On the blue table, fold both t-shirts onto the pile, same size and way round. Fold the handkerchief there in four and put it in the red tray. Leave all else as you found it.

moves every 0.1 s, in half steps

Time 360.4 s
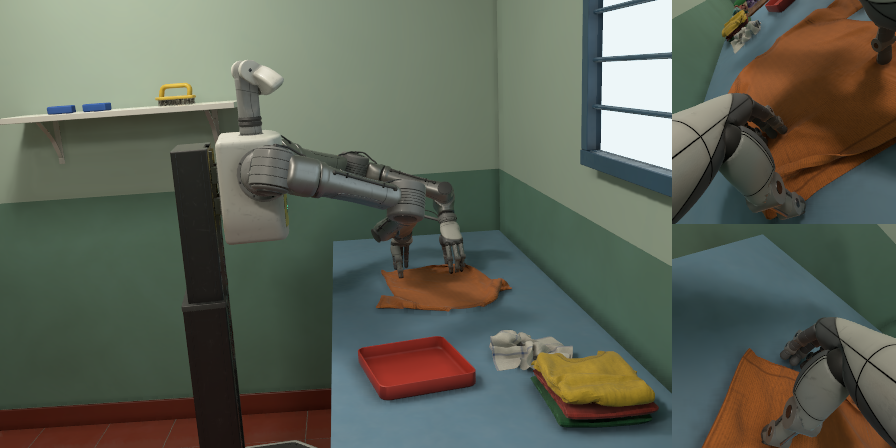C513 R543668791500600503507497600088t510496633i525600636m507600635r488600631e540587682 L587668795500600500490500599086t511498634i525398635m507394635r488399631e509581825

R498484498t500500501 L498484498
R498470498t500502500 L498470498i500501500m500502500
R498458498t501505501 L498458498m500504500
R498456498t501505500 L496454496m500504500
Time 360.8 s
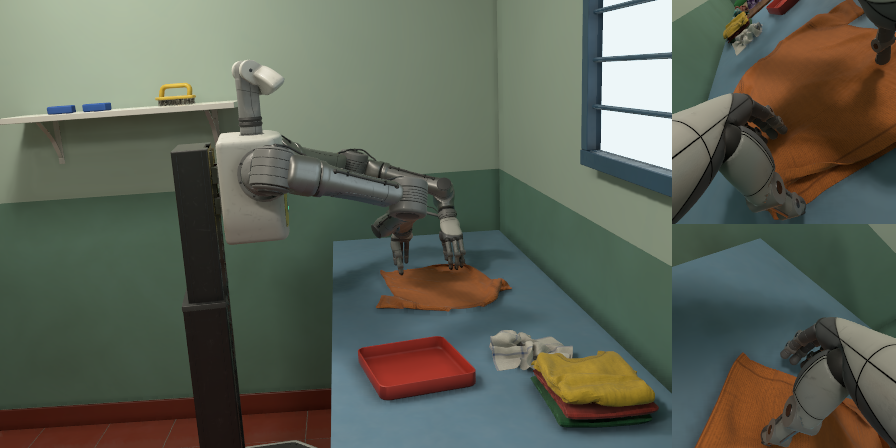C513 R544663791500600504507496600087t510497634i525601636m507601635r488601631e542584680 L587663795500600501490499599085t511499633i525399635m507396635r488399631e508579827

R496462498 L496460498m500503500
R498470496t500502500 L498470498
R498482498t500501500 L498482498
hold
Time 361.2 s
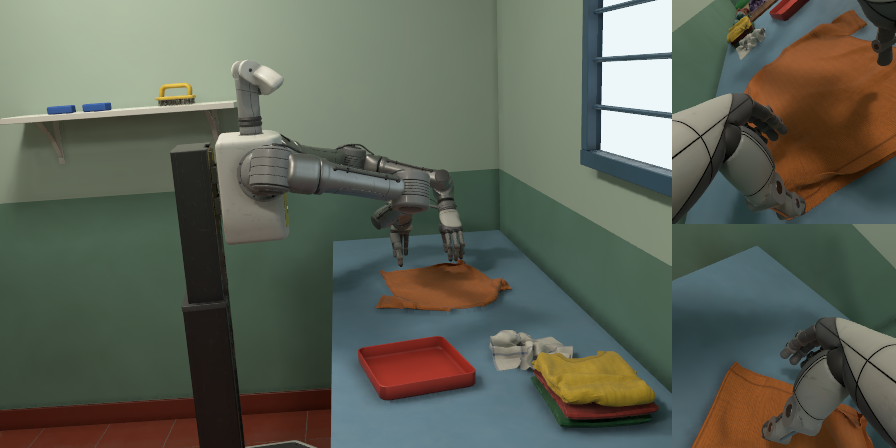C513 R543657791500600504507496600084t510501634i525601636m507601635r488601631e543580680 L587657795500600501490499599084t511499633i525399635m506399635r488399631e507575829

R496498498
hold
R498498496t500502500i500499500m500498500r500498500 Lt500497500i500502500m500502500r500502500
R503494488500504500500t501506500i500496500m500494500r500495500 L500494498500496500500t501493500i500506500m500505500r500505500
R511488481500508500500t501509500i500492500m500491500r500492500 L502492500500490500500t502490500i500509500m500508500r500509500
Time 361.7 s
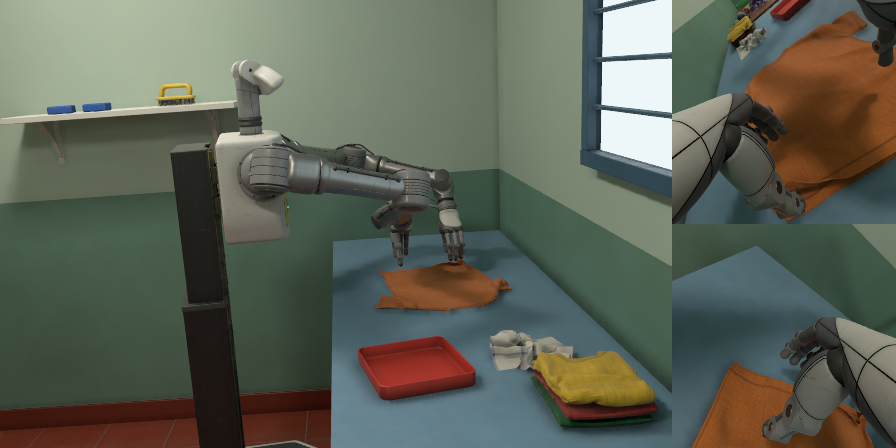C513 R544657790500600504508496600080t511503634i525600636m507599635r488599631e544580679 L587657795500600501489499599079t511496634i525401635m506401635r489401631e507575829

R520484467498514500500t502510500i500490500m500489500r500490500 L504488502500484500500t502489500i500511500m500510500r500511500e502490502
R529480458498520500500t502511500i500489500m500489500r500489500 L506486502500480500500t502489500i500511500m500511500r500511500
R533476450500524500500t502511500i500489500m500489500r500489500e515494457 L508484504500474498500t502490501i500511500m500511500r500511500
R541474444500528500500t502510500i500489500m500490500r500489500e515490453 L508484504500470498500t500498500i500501500m500501500r500505500
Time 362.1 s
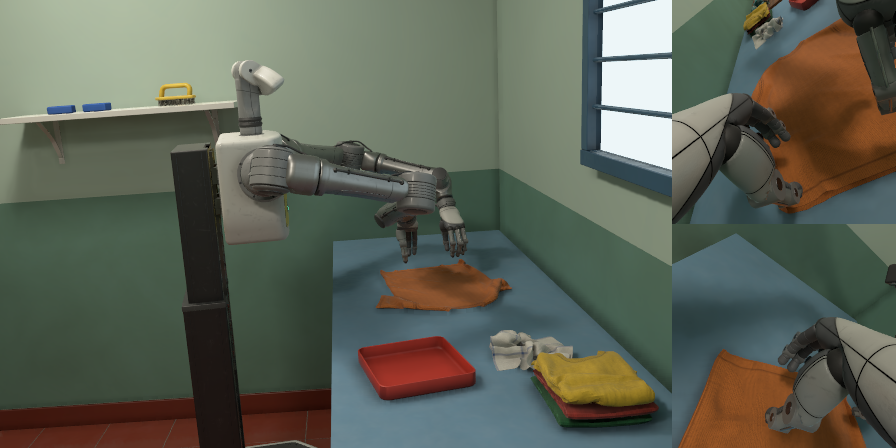C513 R550653783501600503521497598054t513516634i525587636m507585635r488587631e546580670 L589655796500600500474499597053t513483634i525415635m506414635r489414631e505572832

R543476444498528500500t500502500i500495500m500495500r500495500e511496453 L508484506500470500500t500493500i500504500m500501500r500504500
R543478446498528502500t500502500i500495500m500497500r500496500 L510486505500470500500t500501500i500502500m500502500
R545480447498528502500t500502500 L510488505500470498500t500497500i500504500m500505500r500502500
R545482449498528500500i500498500 L510488505500470498500t500501500i500501500m500501500
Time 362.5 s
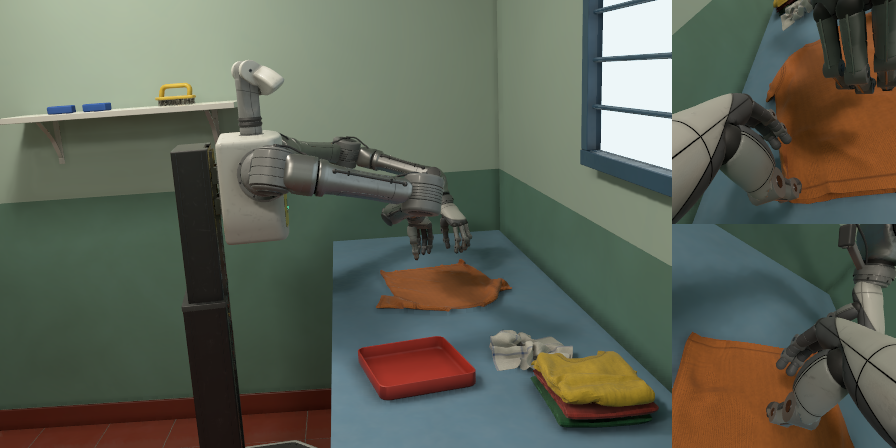C513 R560648771500600502541498591043t514520634i525579636m507579635r488580631e549579660 L591652798499600500453499588047t513480634i525418635m506417635r489418631e503568835

R545484451498528500500t500503500i500497499m500498500 L510488503500470498500t500492499i500504499m500501499
R545486453498528500500t500500501i500500499m500499500 L508490502500470500500t500499500i500501500m500502500
R549490453498528500500t500501500i500501500 L508492502500470500500t500497500i500502500m500502500
R549492455498528500500i500500501m500499500r500498500 L510494503500470498500t500494499i500504500m500504500r500504500e504476498
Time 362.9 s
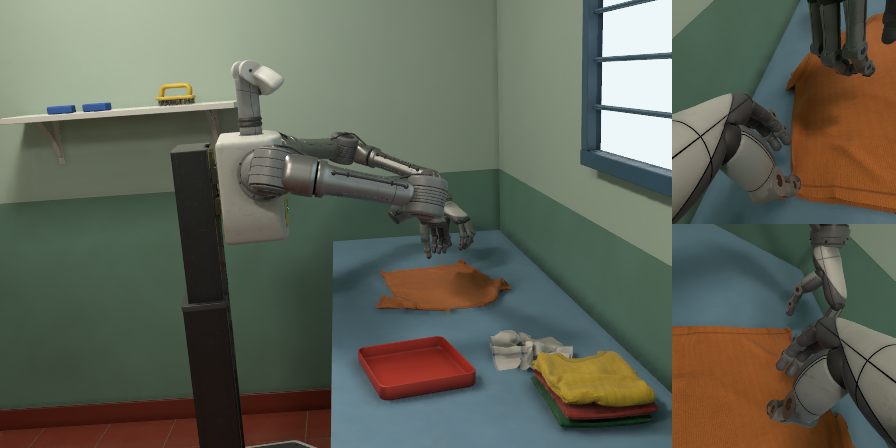C513 R570646762500600501559499581040t514522634i525578635m507578635r488579631e549580653 L594651799499600500435500576042t514477634i525420635m506419635r489418631e501565837

R549494457498528500500t501504500i500497501m500495501r500495500 L510494503500470498500t500499500i500502500m500502500r500503500e506474496
R548496461498528500500t501505500i500495500m500495500r500495500 L508496502500468500500t500502500i500499500m500501500r500504500e508478494
R550498461500530500500i500495500r500496500 L508498500502468500500t500497500i500502500m500501500e510484493
R550500463500528500500t500502500 L508498500502470500500t500501500i500501500r500501500e513486491
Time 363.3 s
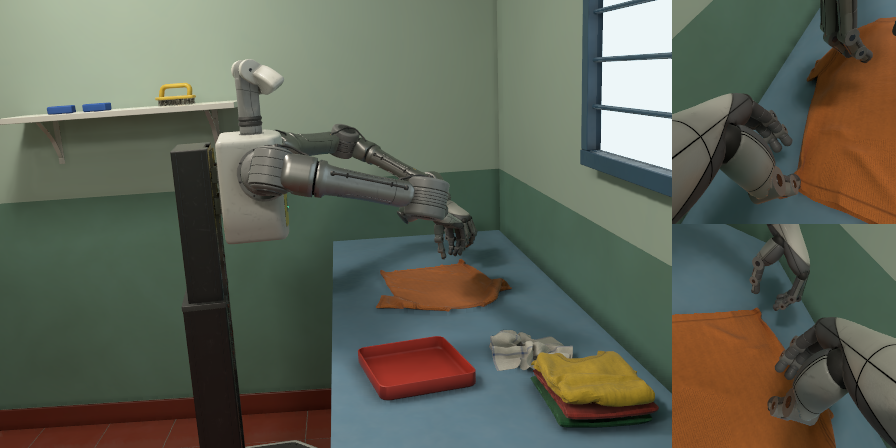C513 R581645754500600500575500566031t515527634i525574636m507573635r488574631e549580649 L596650800499600500419499559038t514476634i525422635m506421635r489423631e502558837

R550504463500528500500t500506499i500495499m500497500 L506500498500470500500t500499500i500501500e508492492
R550504465500528500500t500501500i500499500m500499500 L508502500500470500500t500494499i500503499m500503499
R552506465498530500500i500501500e500502504 L508504498500470500500t500502500i500499500m500499500
R554506467498528500500m500501500e500502508 L508504498500468500500t500496500i500503500m500501500
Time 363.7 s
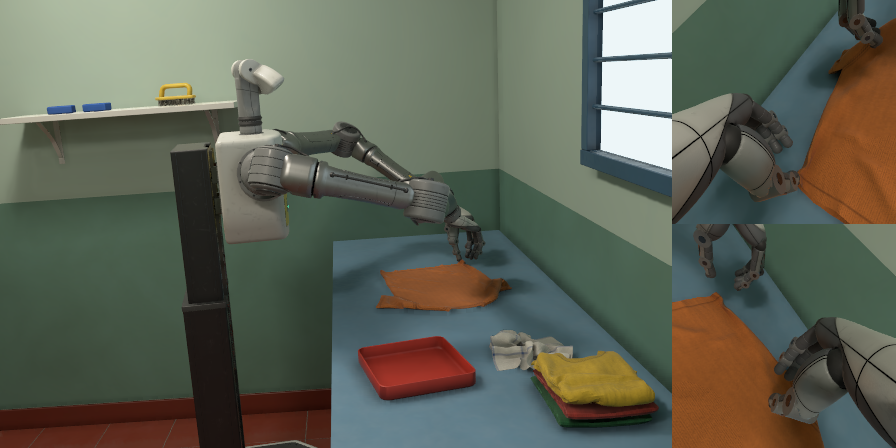C513 R593647746499600500587501549026t515529634i525572636m507572635r488574631e549581648 L599651800498600500408499540031t515471633i525425635m506423635r489423631e502558836

R554508467500528498500e499506512 L506504500500468498500t499504501i500499501
R554510467500528498500 L508504500500470498500
R554514469500528500500 L508508498500470500500
R556516471500530500500 L508508498500468500500i500499500
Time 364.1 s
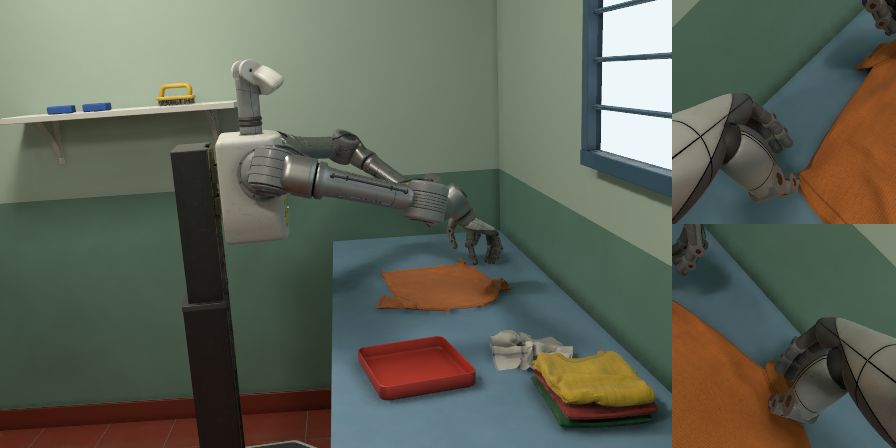C513 R605649740498600500595501530028t515528634i525573636m507572635r488574631e549582650 L601653801498600500402498518035t514475634i525424635m506423635r489423631e501565837

R556520471500530500500 L508508500502468500500
R556520473500528498500 L508510500502470500500
R551518477498524498500 L506510498500474500500
R543516483498522498500 L504508498500478500500
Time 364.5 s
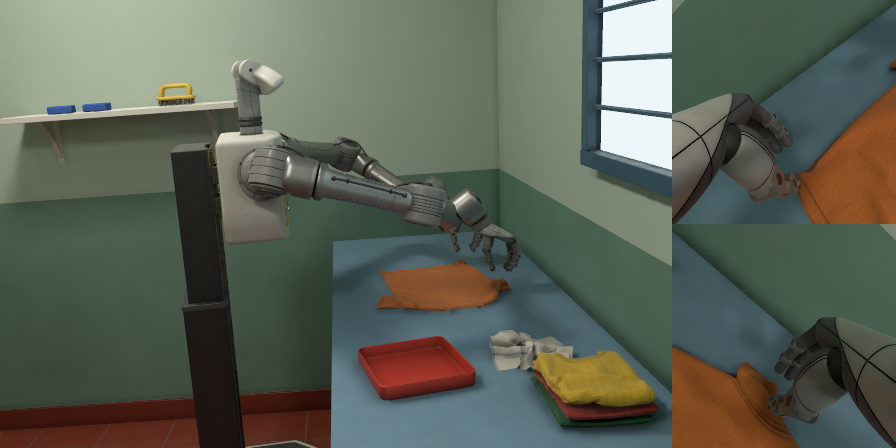C513 R617654735498600500600502510028t515528634i525573636m507572635r488574631e547585656 L603655801498600499400498496036t514475634i525423635m506423635r489423631e502571835

R533512486500518498500 L502506498502482500500e511512487
R521510489500512498500 L502504498502488498500
R508504494 L500500496500494498500
L498500496500498500500
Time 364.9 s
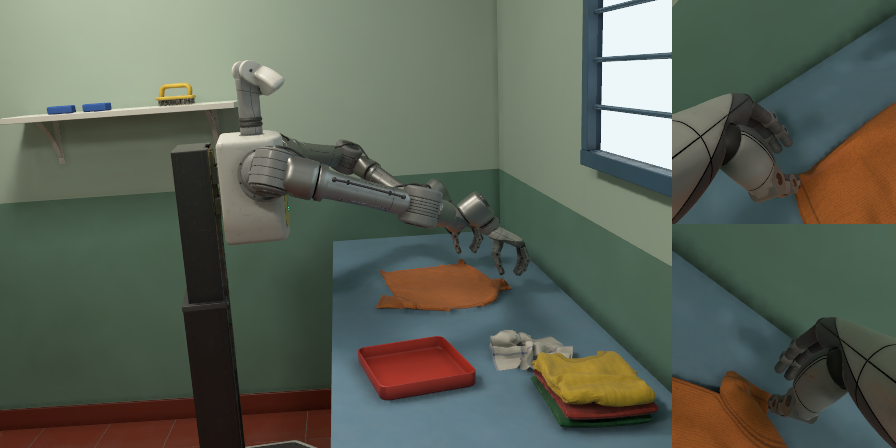C513 R623656733498600500600502500028t515528634i525573636m507572635r488574631e546587661 L604657801498600499401498486036t514475634i525423635m506423635r489423631e503573834

hold
R498498496 L498496498
Ri500499500r500499500 Lt500501500i500499500r500499500
R498502496t500501500m500499500 L496502498
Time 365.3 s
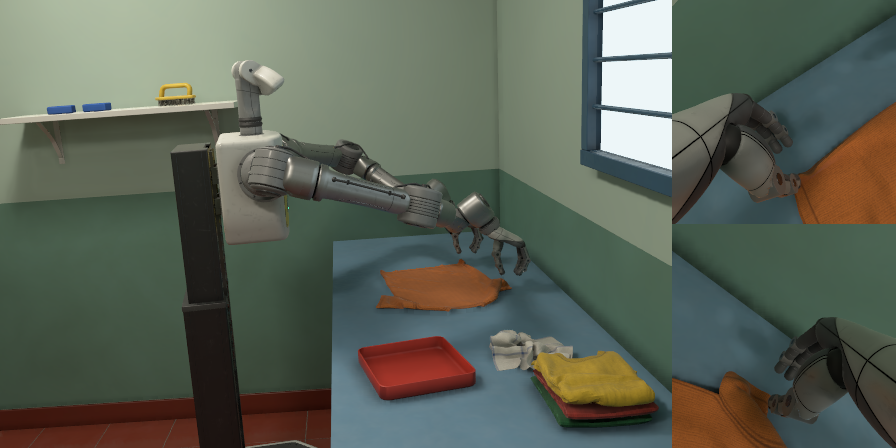C513 R623656733499600500600501500028t515528634i525573636m507572635r488573631e546587661 L604657801498600500401498486036t514475634i525423635m506423635r489423631e503573834

R498506498500502500500 L496506498
R498512498e495504518 L494512498500498500500
R498518498502502500500e495506518 L494516498
R498522498502504500500 L492520496500498500500
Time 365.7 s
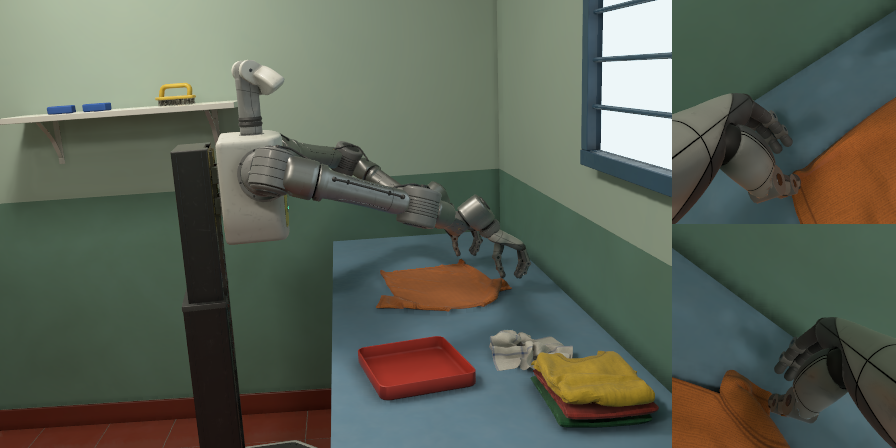C513 R623659733499600500600501499026t515529634i525572636m507571635r488573631e546587662 L603659801498600500401498485037t514476634i525423635m506423635r489422631e503575833

R496526496 L490524495500498500500
R498524496500504500500 L490526495
R498524496500504500500 L492524496500498500500
R498522498 L492520496
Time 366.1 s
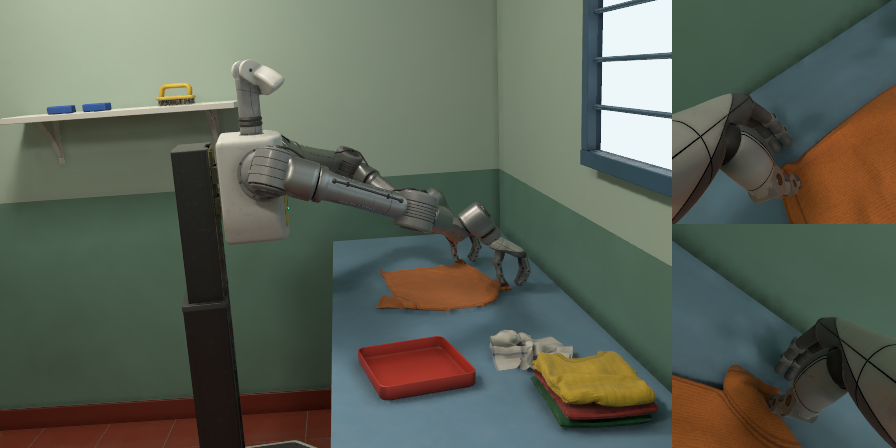C513 R623665733498600500600502496026t515529634i525572636m507571635r488573631e544591665 L602665801498600499401498484037t514476634i525423635m506423635r489422631e503579833

R498520496500502500500 L492518498502498500500
R498514496 L494514498
R496510498500502500500 L496510496
hold
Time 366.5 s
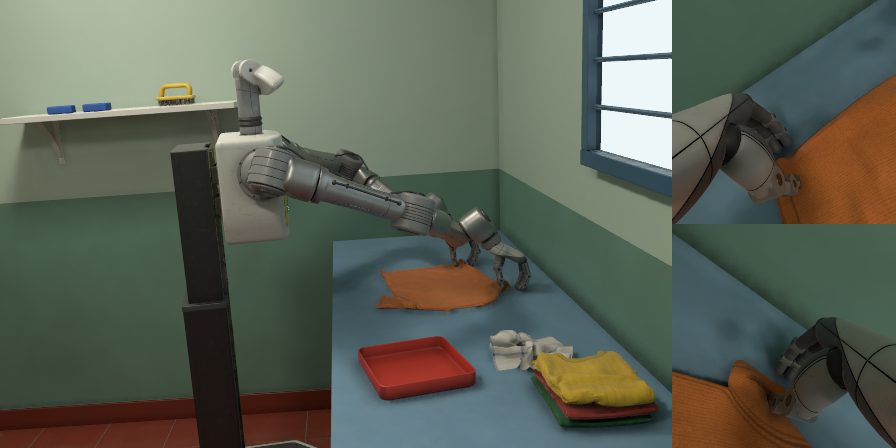C513 R624668733498600500600502495026t515529634i525572635m507571635r488573631e543593667 L601668800498600500401498483037t514476634i525423635m506423635r489422631e502581832

Rt500501500i500498500m500498500r500498500 Lt500498500i500502500m500501500r500502500
R496504496t500502500m500499500r500495500 L496502498500498500500t500497500i500501500m500500501r500504500
R494504498t500507499i500495499m500498500r500494500 L494502498t501493499i500504499m500501500r500505500
R492504498t501513497i499492498m500497499r500495500 L492502500t501487497i499507498m500503499r500505500
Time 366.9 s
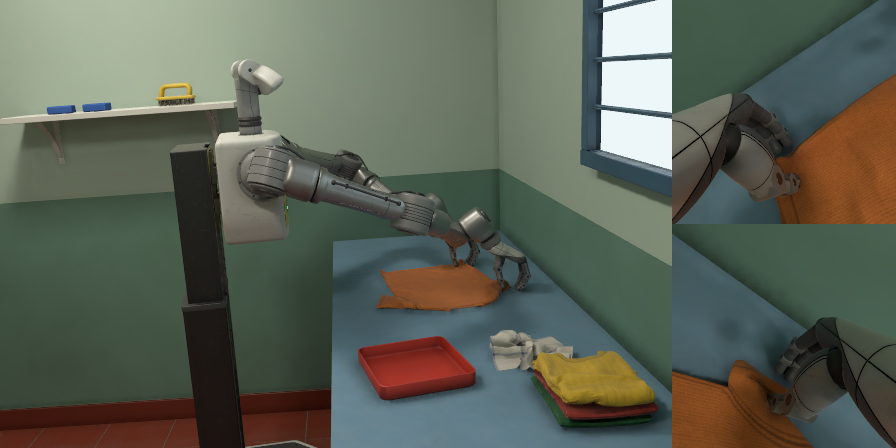C513 R623668733498600500600502495024t515531634i525571636m507570635r488568631e543593667 L601668800498600500402498482034t515474634i525424635m506423635r489425631e502582832

R490504497t501512497r500496500 L490502497t501488498i499507499m500504499
R492504498t501512496i499493498m500496498 L492502498t501488497i499506499m500504499r500502500
R492502498t500509497i500495498m500496499r500498500 L492500498t500490497i500505499m500504499r500502500
R490502497t500507498i500496499 L492500498t500492498i500505499m500504500r500503500
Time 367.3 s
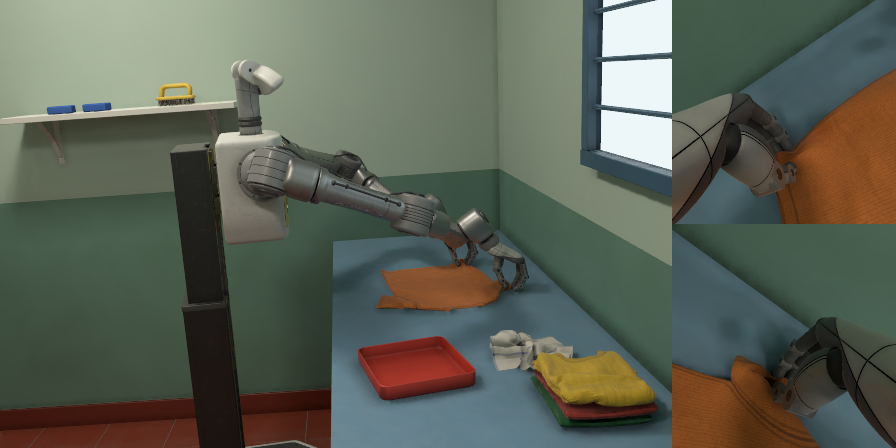C513 R622669733498600500600502495003t518544630i524562633m507566633r488565631e543593666 L599669800498600500402498482014t517460631i524432634m506428634r489429631e501582833

R490500497t499504499r500499500 L492498498t499495499m500503500
R490500497t499504499i500497500m500499500r500498500 L492498498t499497500i500504500m500503500r500503500
R490502497t499504499i500496499m500498500 L492498498t499497500m500503500r500503500
R490502497t499504499i499495499r500498500 L492498498t499496499i500504499r500503500
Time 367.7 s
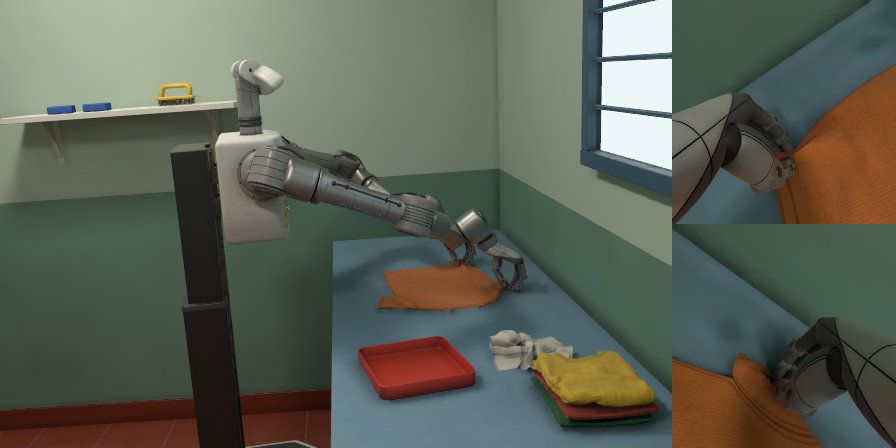C513 R621669733498600500600502495000t518546630i524562634m507563633r488563631e543594665 L598669800498600500402498482006t518455630i524436633m506431634r489432631e501582833

R490504497t499505499i499495499m500498500r500498500 L492500498t499496499i500504499m500503500r500503500
R490504497t499505499 L492500498t499496499i500504499m500503500
R492504498t499506498i499494498m500498500r500498500 L492500498t499496499r500502500
Rt500506498i499493498 L492502498t499495499i499505499m500503500r500502500e502498498
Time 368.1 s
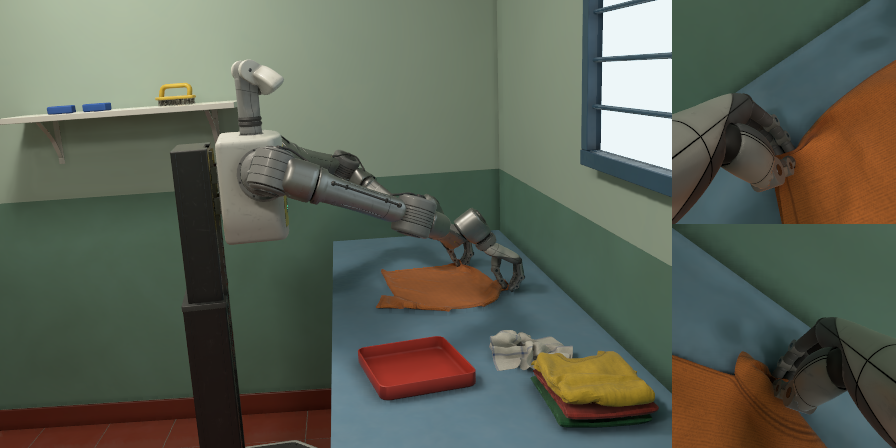C513 R620669733498600500600502495000t518547631i524562634m507562633r488561631e543594664 L597669800498600500402498482003t518454631i524436634m506434634r489435631e500582834

Rt500506498m500498500r500498500 L492502498t499495499
Rt500506498 Lt499495499i499506499r500502500
Rt500507498i500492498m500498500 Lt500494498i500507498m500503499r500502500
Rt500507498r500499500 Lt500494498r500502500
Rt500507497 Lt500493498m500504499
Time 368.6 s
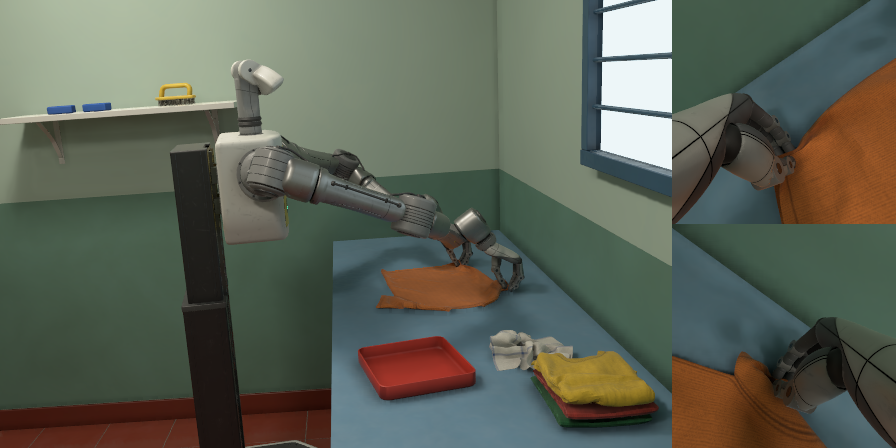C513 R620669733498600500600502495000t518546632i525561635m507560634r488558631e543594665 L596669800498600500402498482002t518454631i525437634m506436634r489439631e500581834

Rt500508497i499492498m499497499r500498500 Lt500493498i499507498r500501500
Rt500508497 Lt500493497
Rt500509497 Lt500493497i499508498r500501500
Rt500509497i498492497 L496504498t500492497m500504499r500501500
Rt500509496 Lt500492497
Rt500509496i499491497m500498499 Lt500492497r500501500
Rt500509496i499491497 Lt500491497i499508498
R498504496t500509496 L496502498t500491497
R504500496500496500500t500510496 Lt500491497
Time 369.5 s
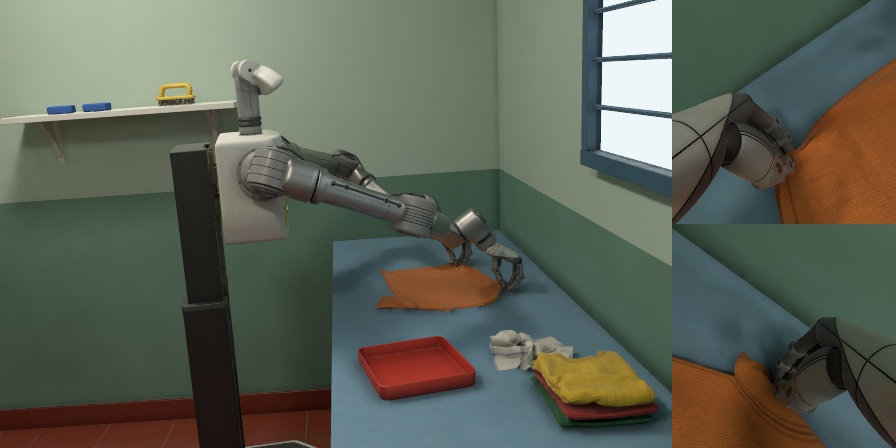C513 R621669733498600500600502495000t518546632i525560635m506559634r488557631e543594665 L596668800498600500402499482001t518454632i525437635m506437635r489441631e500581834

R512494495500494498500t500510496 L496500500500502500500t500491496i498509497m500504498r500501500
R520486493500490498500t500510496 L498496500t500490496
R520476493502488498500t500510497 L498492500500500498500t500490496
R516466493502488498500t500510497 L496486500500500496500t500490497
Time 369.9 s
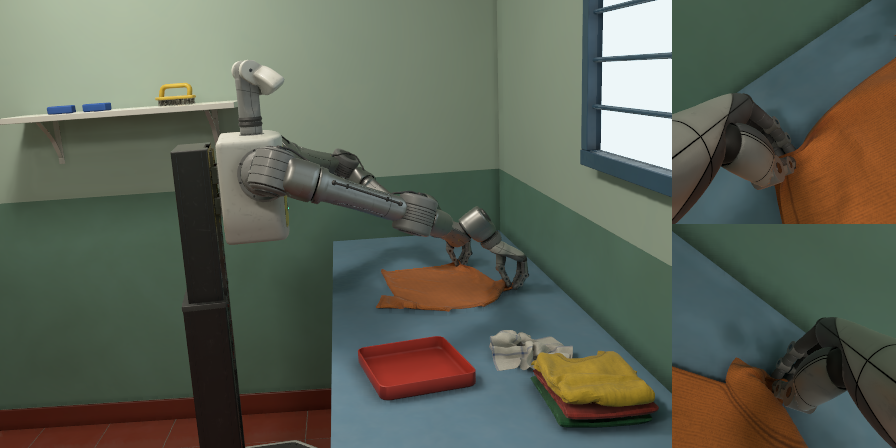C513 R625666732499600500600501502000t518546632i525560635m506558634r488557631e544592664 L596668800499600500401499483001t518454632i524438635m507437635r489441631e499581835

R508460492500488496500t500510497e511476485 L494484498500500496500t500490497
R504456494500488496500t500510496m500498500r500499500e511472481 L496482498500500496500t500490497
R502456492500488496500t500510496 L496482500500500496500t500490496m500505499r500501500
R500454492500488496500t500510496i498491497m500497499 L494484500500500496500t500490496
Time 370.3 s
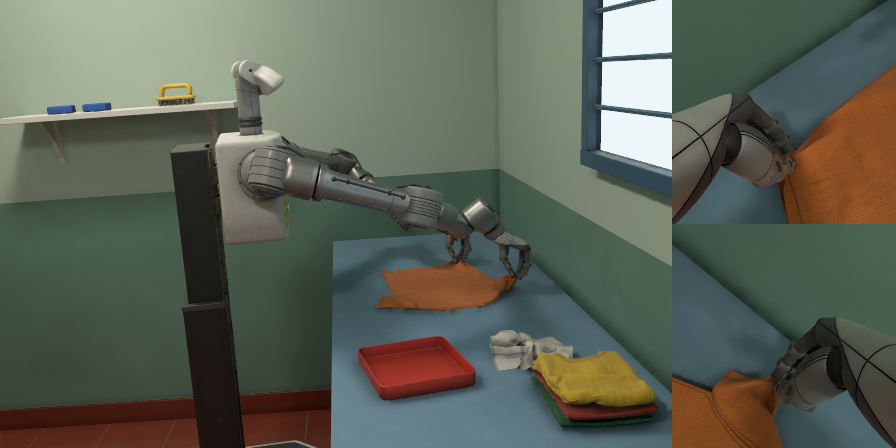C513 R627658731502600500599498510000t518546632i525561635m506558634r488556631e547587658 L596665800502600500402502483001t518454632i524438635m507437635r489442631e497580837

R494458492500490496500t500510496r500499500 L494486498500500496500t500490496
R487460491502492496500t500510496 L492486498502500496500t500489496i499510497
R478464493502492496500t500511496 L490486497502500496500t500489496
R470466492502492496500t500511496i499490496 L490486495500500494500t501489496r500501500
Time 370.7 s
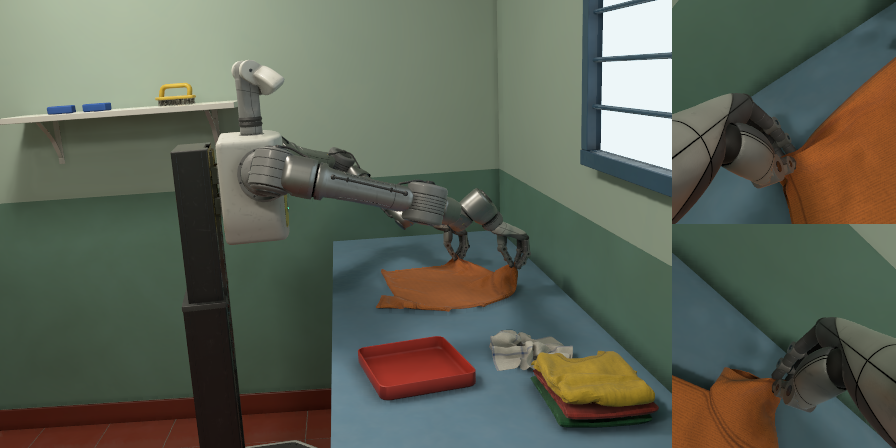C513 R625650730505600501598494517000t518546632i524560635m506558634r488555631e549583650 L594662800505600501402505483000t518455633i524438635m507438635r489442631e495580838

R464466492500494496500t500511496 L490488497t501488496m499505498
R462466492500494496500t501511496e504484468 L488488497500500496500t501488496
R462470492500494496500t501511496e504482470 L488488495500500496500t501488496
R462472492502492496500t501511496 L488490497502500494500t501488495i499510496r500501500
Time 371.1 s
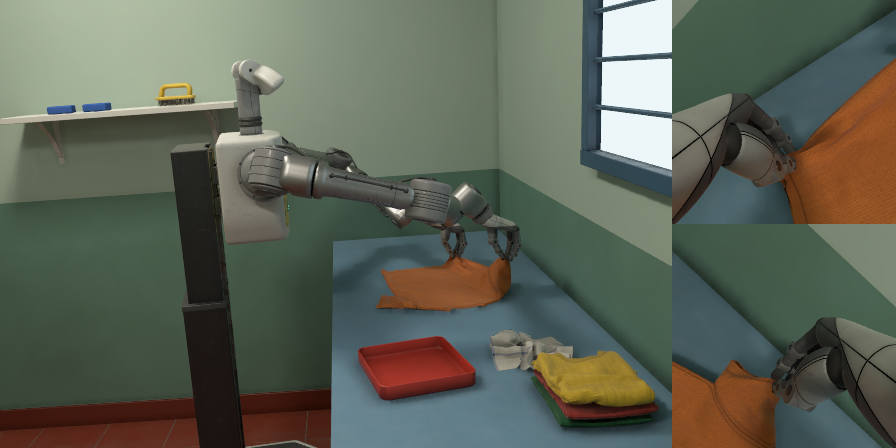C513 R618643729509600502597491522000t518546632i525560635m506558634r488555631e549580642 L593660799508600501402508483000t518454633i525438636m506438636r489443631e493580840

R462472492502494496500t500511496 L488490497502500494500t501488495m500506497
R464470492502494496500t500511496 L486488497500500494500t501488495
R464472492500496496500t500511496 L486488497500500494500t501488495
R462474494500496494500t501511496 L486490495500500494500t501488495
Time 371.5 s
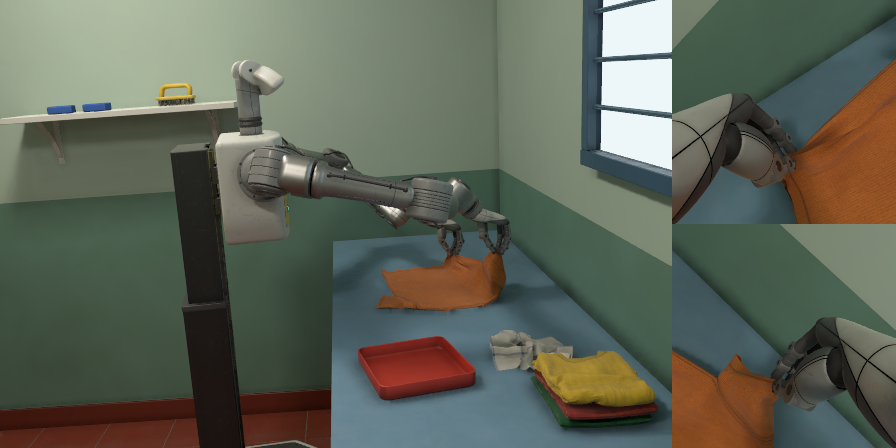C513 R610637728513599504596487526000t518547633i525560635m506558634r488555631e549578635 L590658799513599502402513483000t518454633i525438635m506438635r489444631e490580842

R462476492502496494500t501511496 L486490495502500492500t501488496m500506498
R462476492502494494500t501511496m500497499 L484488495502500492500t501488496
R464478492502496494500t501511495r500499500e497492478 L484490497500500494500t501488496
R464482494502496496500t501511496 L486490497500500494500t501488495
